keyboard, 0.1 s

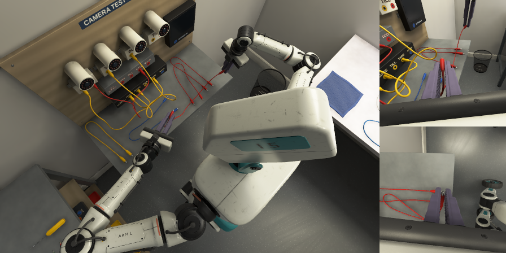R 222 896 644, -9 99 9, 60 13 -79, 10. L -51 853 357, 35 35 87, 93 0 -37, 10. Base. Camera 1038, 4 94 34, 100 -4 0

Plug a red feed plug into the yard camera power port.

R> a16 r16 s8 i2 q6 j2 x10 L> a20 r11 w8 q6 x10
